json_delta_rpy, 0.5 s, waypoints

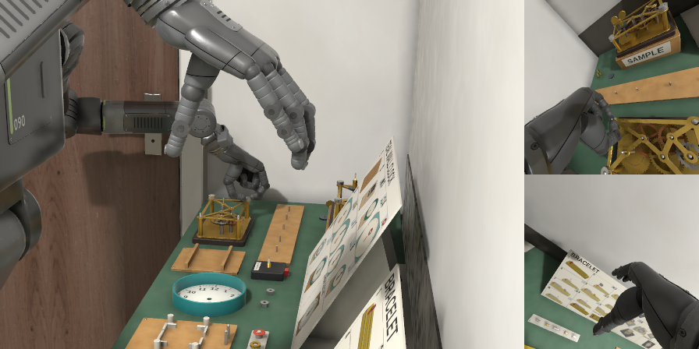R 428 -371 435, 0 0 -100, 100 0 0, 96, tips 15 -12 123, 21 106 124, 4 106 125, -13 107 122, -28 104 102. L 296 610 54, 0 0 -100, -87 -50 0, 2, tips 20 -35 106, 18 -59 108, 6 -44 64, -10 -41 57, -22 -41 51. Base. Camera 540 -1077 621, -12 95 -28, 99 13 2

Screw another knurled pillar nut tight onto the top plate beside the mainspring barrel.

{"right": {"position": {"x": 0.6, "y": -0.2, "z": -0.3}, "rotation": {"roll": -0.1, "pitch": 0.0, "yaw": 0.0}}, "left": {"position": {"x": 1.2, "y": -1.1, "z": -0.8}, "rotation": {"roll": 0.1, "pitch": -0.2, "yaw": -21.5}, "grip": 0.00, "thumb": {"thumb_x": 0.5, "thumb_y": -20.1, "thumb_z": -12.2}, "index": {"index_x": 5.1, "index_y": 19.9, "index_z": -13.3}, "middle": {"middle_x": 0.0, "middle_y": -2.0, "middle_z": -1.0}, "ring": {"ring_x": -0.1, "ring_y": -0.2, "ring_z": -0.3}, "little": {"little_x": 0.6, "little_y": 0.7, "little_z": 0.4}}, "base": {"forward": -0.1, "left": 0.1, "turn_left": 0.0}}
